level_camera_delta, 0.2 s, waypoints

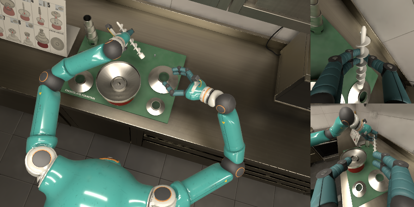R 133 915 424, -76 34 55, 59 0 81, 49, tips 0 -34 146, 12 33 146, -12 33 146. L -56 1013 679, 15 66 74, 79 -53 30, 3, tips 0 10 145, 12 -10 146, -12 -11 146. Base. Camera 2090, 7 94 33, 100 -8 0

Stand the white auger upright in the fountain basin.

R500500500500500500501t500500500i500500500m500500500 L502479494512512506497t500477487i500519491m500519491
